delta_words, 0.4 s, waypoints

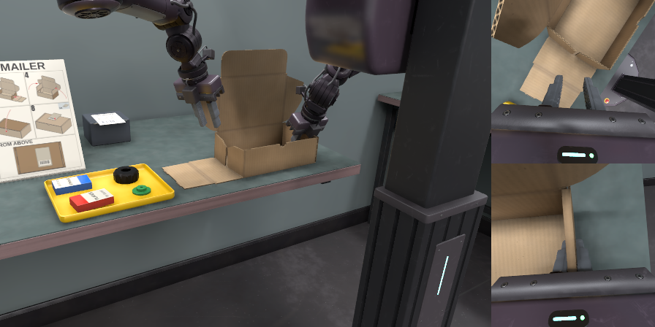R 170 419 1216, -26 87 42, 85 0 53, 9. L -78 302 1027, 27 94 23, 86 -12 -50, 32. Base. Camera 447, 2 37 93, 100 -4 0

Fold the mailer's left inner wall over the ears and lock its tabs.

R right 2 tipnear 1 cw 1 tipleft 3 close 9 L left 42 up 5 near 39 tipaway 2 ccw 22 tipright 14 close 32 B500500500
